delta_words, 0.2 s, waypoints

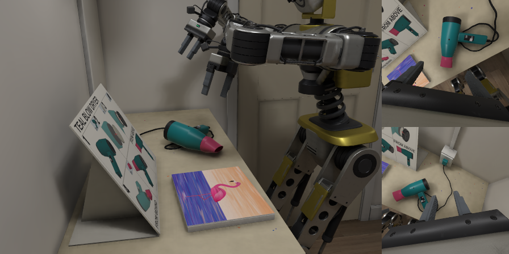R -24 130 1257, -58 80 -17, -64 -32 70, 40. L 72 242 1069, -32 94 -8, 60 27 75, 102. Base. Camera 1248, -1 32 95, 100 4 0

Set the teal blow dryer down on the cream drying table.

done
